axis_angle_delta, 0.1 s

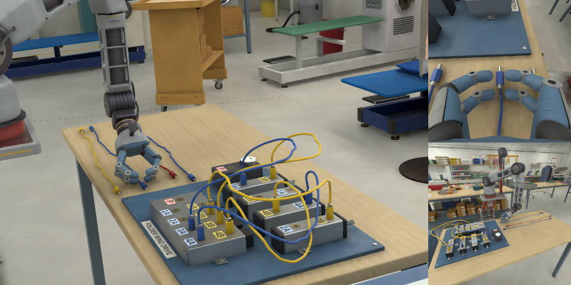R 537 50 10, -1 -73 -68, -100 1 0, 18, tips 18 -17 130, 18 16 131, -18 16 130, -18 -16 131. Base. Camera 151 -1615 661, 32 89 -31, 93 -36 -7

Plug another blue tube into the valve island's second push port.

position: 0.0 0.0 -0.5; rotation: 0.65 -0.06 0.76 0.1; gripper: 1.1; thumb: 0.0 0.3 0.0; index: 0.0 -0.5 0.0; middle: 0.0 -0.5 0.0; ring: 0.0 0.5 0.0
base: 0.0 0.0 0.0
